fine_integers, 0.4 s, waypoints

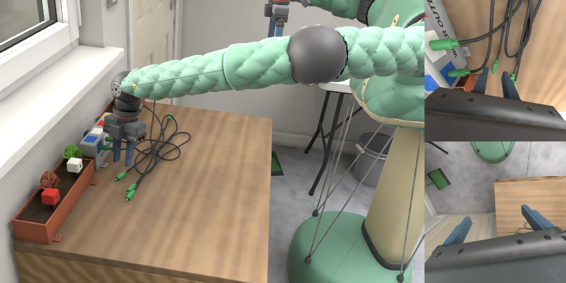R 483 -79 302, 0 0 -100, 0 100 0, 110. L 942 336 58, 8 15 -99, -87 49 0, 30. Camera 778 1307 710, -7 -86 -51, -100 4 8
48285,-7913,30206,3,-31398,32,11000,94152,33646,5797,-15052,25890,1340,2958

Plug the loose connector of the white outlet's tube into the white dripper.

48253,-7894,30210,-9,-31402,40,11000,94133,33685,5236,-15006,25869,1289,2958
